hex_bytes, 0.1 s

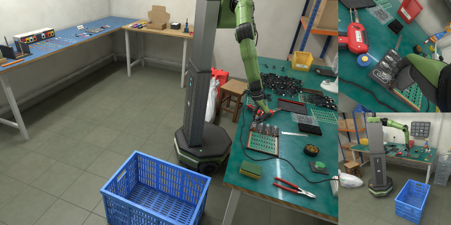R 545 760 1135, -27 96 -3, 91 25 -33, 6, tips 14 37 124, 23 57 125, 6 60 125, -10 43 56. Base. Camera 1594, 2 54 84, 100 -4 0

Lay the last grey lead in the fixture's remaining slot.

8188158627BD85880DFFF800800800800800800800800800800800800800800800
